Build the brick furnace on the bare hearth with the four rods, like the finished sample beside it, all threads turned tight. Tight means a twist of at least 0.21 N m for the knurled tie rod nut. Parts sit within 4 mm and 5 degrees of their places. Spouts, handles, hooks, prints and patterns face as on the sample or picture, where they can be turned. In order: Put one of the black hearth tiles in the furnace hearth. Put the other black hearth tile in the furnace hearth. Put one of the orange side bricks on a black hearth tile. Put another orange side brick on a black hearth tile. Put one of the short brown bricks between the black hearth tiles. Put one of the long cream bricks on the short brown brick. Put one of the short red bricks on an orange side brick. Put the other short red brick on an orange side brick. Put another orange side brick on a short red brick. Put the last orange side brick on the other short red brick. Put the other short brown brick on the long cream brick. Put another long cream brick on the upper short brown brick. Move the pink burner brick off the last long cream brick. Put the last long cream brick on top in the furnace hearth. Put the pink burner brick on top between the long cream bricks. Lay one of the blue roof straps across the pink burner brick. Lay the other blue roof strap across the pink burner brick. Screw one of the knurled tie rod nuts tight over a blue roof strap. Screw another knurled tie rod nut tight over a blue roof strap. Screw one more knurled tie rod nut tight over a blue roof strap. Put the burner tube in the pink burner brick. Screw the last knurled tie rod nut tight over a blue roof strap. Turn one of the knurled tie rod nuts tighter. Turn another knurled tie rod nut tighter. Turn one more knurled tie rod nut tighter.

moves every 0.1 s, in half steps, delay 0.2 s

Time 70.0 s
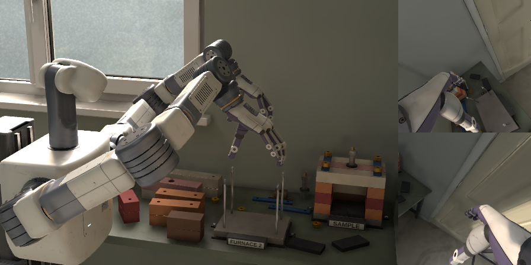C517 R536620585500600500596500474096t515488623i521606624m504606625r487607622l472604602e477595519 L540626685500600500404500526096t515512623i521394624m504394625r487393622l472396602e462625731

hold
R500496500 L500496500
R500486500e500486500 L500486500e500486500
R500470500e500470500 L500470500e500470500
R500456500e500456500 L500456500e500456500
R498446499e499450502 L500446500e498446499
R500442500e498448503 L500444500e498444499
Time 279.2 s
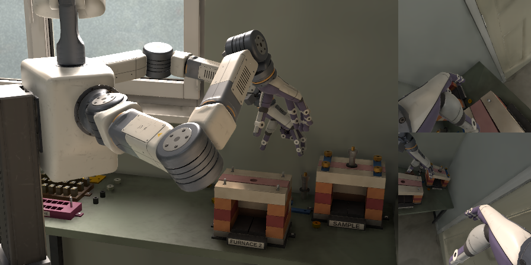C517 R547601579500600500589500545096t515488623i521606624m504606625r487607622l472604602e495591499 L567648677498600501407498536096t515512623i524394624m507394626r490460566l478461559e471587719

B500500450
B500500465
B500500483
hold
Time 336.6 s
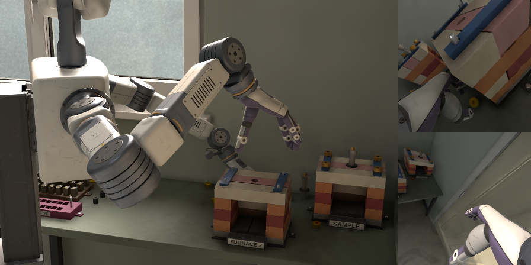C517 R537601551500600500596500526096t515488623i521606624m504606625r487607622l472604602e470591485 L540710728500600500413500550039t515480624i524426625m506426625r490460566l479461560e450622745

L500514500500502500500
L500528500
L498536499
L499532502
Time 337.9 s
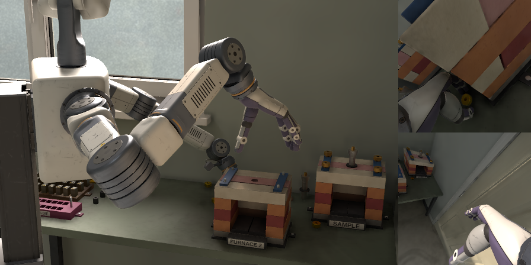C517 R537601551500600500596500526096t515488623i521606624m504606625r487607622l472604602e470591485 L540720728500600500414500550039t515480624i524426625m506426625r490460566l479461560e451629741

Lt500496500i500504500m500504500
Lt500496500i500504500m500504500
Lt500496500i500504500m500504500
Lt500496500i500504500m500504500
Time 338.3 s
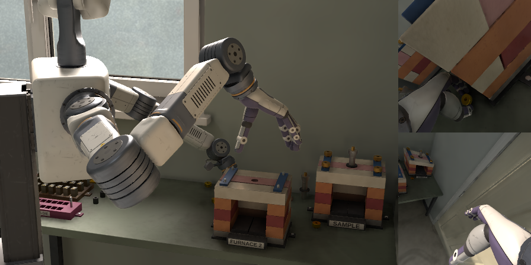C517 R537601551500600500596500526096t515488623i521606624m504606625r487607622l472604602e470591485 L540720728500600500414500550027t515474624i524432625m506432625r490460566l479461560e451629741

Lt500501500i500504500m500502500
Lt500497500i500501500
Lt500489497i499503499m500504498r500500498l500499498
Lt501481494i499506498m500507497r500500497l501500497
Lt501485496i499505498m500506498l501500497
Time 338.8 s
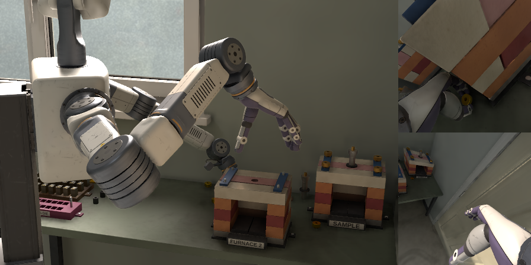C517 R537601551500600500596500526096t515488623i521606624m504606625r487607622l472604602e470591485 L540720728500600500414500550024t515474625i524436625m506435625r490460566l479461560e451629741

L500490500i499507498m500508497r500500497l501500497
L500470500r500500497
L502448501l500500498e493460522
L500436500r500500497l500500498e492450526
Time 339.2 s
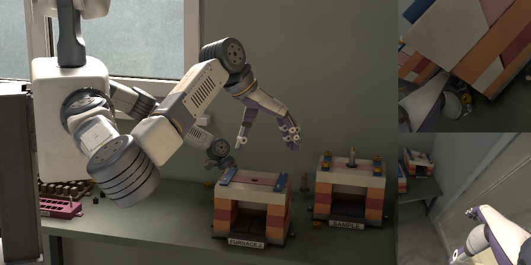C517 R537601551500600500596500526096t515488623i521606624m504606625r487607622l472604602e470591485 L540719728500600500414500550021t516470624i524435625m506434625r490460563l479461556e451629741

L500428500t501485495i499507498l500500498
L500428500t501482495i499508498m499509497r500499497l500499498
L500428500t502481494i499509498m499510497
L498428499m500510496l500499499
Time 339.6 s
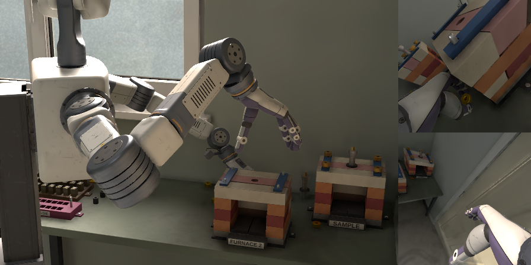C517 R537601551500600500596500526096t515488623i521606624m504606625r487607622l472604602e470591485 L540708728500600500414500550021t515471624i524436625m506435625r490460559l479461553e449620746

L498428499i499509497m500511496r499499499l500499499
L499422494500498500500
L496416488500496500500e485450516
L492402480500494500500t501481494r500499499l500499499e479442517
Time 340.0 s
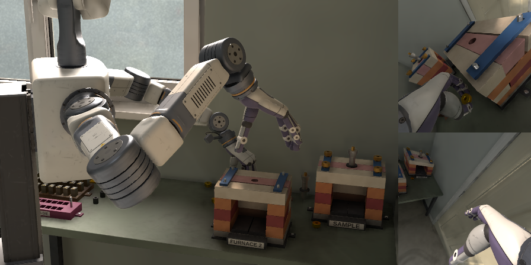C517 R537601551500600500596500526096t515488623i521606624m504606625r487607622l472604602e470591485 L540695728500600500414500550020t516470624i524436625m506435625r490459557l479460552e446612750

L490390475500492500500e477442516
L489388473500490500500e477448513
L484394466500488500500e478450512
L480402451499482502500
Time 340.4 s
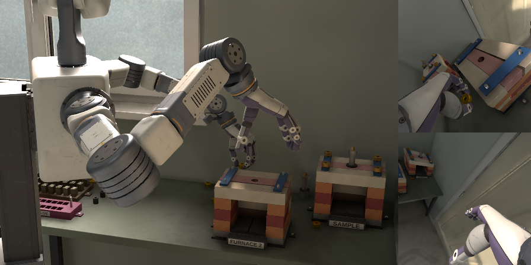C517 R537601551500600500596500526096t515488623i521606624m504606625r487607622l472604602e470591484 L539674725501600500412500547019t516470624i524437625m506435625r490458556l478458551e442602753

L473432432499476502500
L467470412500470500500
L460512400499466502500
L459534394499464502500
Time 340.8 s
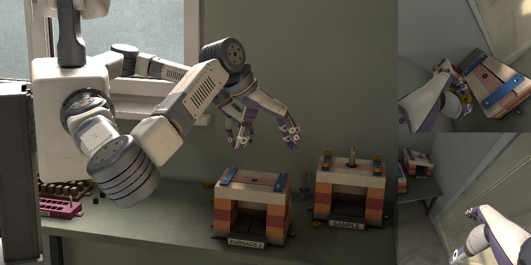C517 R537601551500600500596500526096t515488623i521606624m504606625r487607622l472604602e470591485 L535655716500600500407500536019t516470624i524437625m506435625r490458556l478458551e437593755

L461544403500464500500
L465544408498466499500
L473540425498474499500
L483536453500484500500
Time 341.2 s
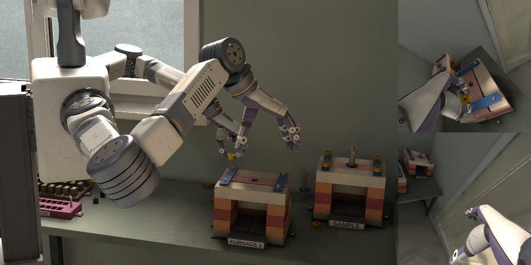C517 R537601551500600500596500526096t515488623i521606624m504606625r487607622l472604602e470591485 L528659698500600501401500517019t516470624i524437625m506435625r490458556l478458551e442594753

L493526481500492500500e518512490
L498514496t500487497i499505499m500508497r500499499e508504496
L500504500e504498498
Lt500487496
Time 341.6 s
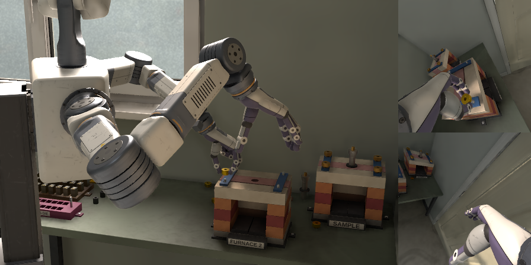C517 R537601551500600500596500526096t515488623i521606624m504606625r487607622l472604602e470591485 L523667685500600501400500500019t516470624i524437625m506435625r490458556l478458551e449599750

hold
hold
L500502500
L498506499
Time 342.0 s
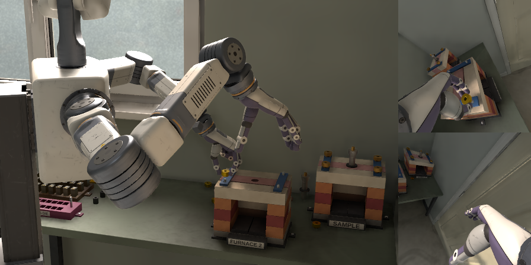C517 R537601551500600500596500526096t515488623i521606624m504606625r487607622l472604602e470591485 L523668685500600500400500500020t516471624i524436625m506435625r490457555l478458551e449599750

L498508499
L500508500
hold
L500502500
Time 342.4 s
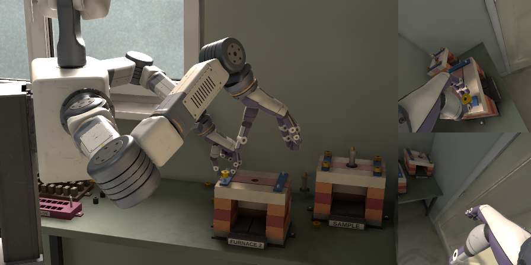C517 R537601551500600500596500526096t515488623i521606624m504606625r487607622l472604602e470591485 L522669685500600500400500500020t516471624i524436625m506435625r490457555l478458551e449600750

hold
hold
L500502500
L500506500
L500508500
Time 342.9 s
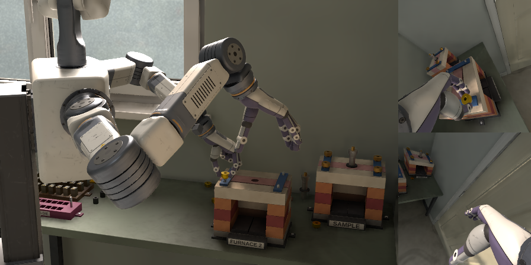C517 R537601551500600500596500526096t515488623i521606624m504606625r487607622l472604602e470591485 L523669685500600500400500500020t516471624i524436625m506435625r490457555l478458551e449600750

L500508500
L500506500
hold
hold
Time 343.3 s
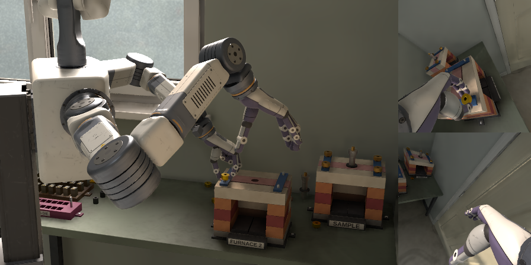C517 R537601551500600500596500526096t515488623i521606624m504606625r487607622l472604602e470591485 L523671685500600500400500500020t516471624i524436625m506435625r490457555l478458551e449601750

Lt500485496i498507498
Lt500483495i498508498m500509497
Lt501481494i498509497m500510496
L500500500
Li499508497
Lt500482494m500509496
L502500501500510500500
L502500501500526500500
L500500500500546500500t500483495i499506498e485474509
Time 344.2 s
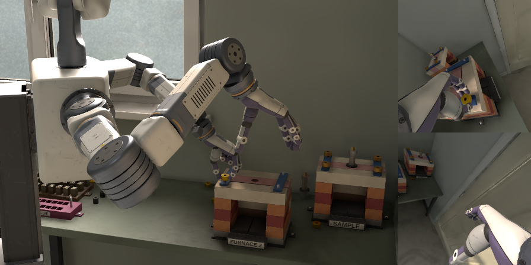C517 R537601551500600500596500526096t515488623i521606624m504606625r487607622l472604602e470591485 L523671685500600500400500501020t515471624i524437625m506435625r490457555l478458551e449601750

L500500500500560500500
L499500502499570502500e494456506
L500500500499570502500
L500500500500566500500
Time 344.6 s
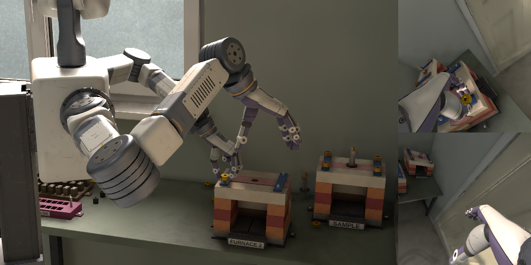C517 R537601551500600500596500526096t515488623i521606624m504606625r487607622l472604602e470591485 L523671685500600500406500533020t515471624i524437625m506435625r490457555l478458551e447597751

L500500500501562498500
L502500501500560500500e511496495
L502500501500564500500
L503500499500574500500
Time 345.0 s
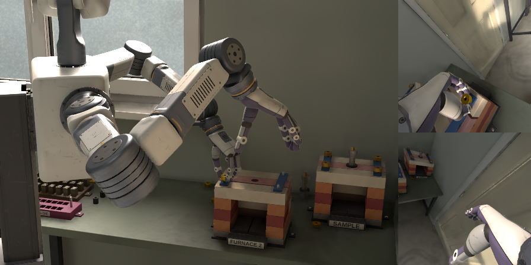C517 R537601551500600500596500526096t515488623i521606624m504606625r487607622l472604602e469591484 L522671685500600501429500571020t515471624i524437625m506435625r490457555l478458551e448591751

L501498498498582499500t500483495m500508497
L501498498497592501500e543534475
L501500498499606502500
L501500498502616501500e578520446
